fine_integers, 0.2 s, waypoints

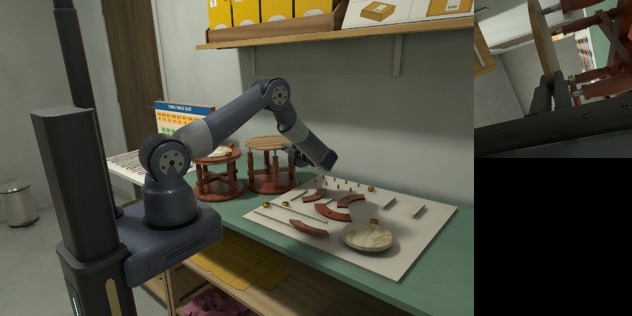R 657 75 197, 22 98 0, 0 0 -100, 7. Base. Camera -372 -746 583, 65 70 -31, 72 -69 -7
65697,7526,19740,-15630,1734,-1676,742,0,0,0

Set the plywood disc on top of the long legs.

65683,7466,19239,-15528,1730,-1678,25,-3,6,-1
